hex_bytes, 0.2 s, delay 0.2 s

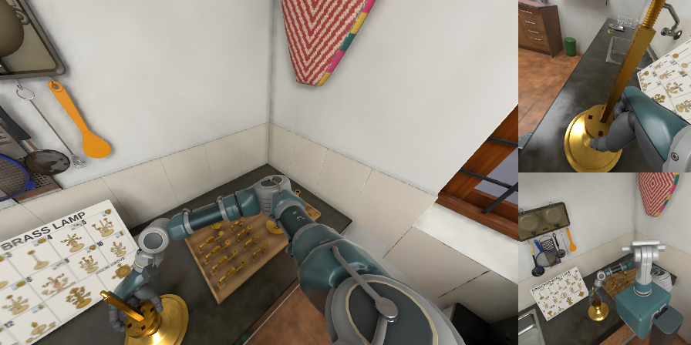R -307 574 121, 19 92 -35, -87 -1 -49, 46, tips 14 5 125, 14 86 125, 6 45 63, -10 43 56, -22 41 51. Base. Head -40 38. Camera 701, 0 62 79, 100 0 0

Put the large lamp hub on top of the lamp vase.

7FB80B817800800800ACD800800800800800800800800800800800800800800800800800800800800
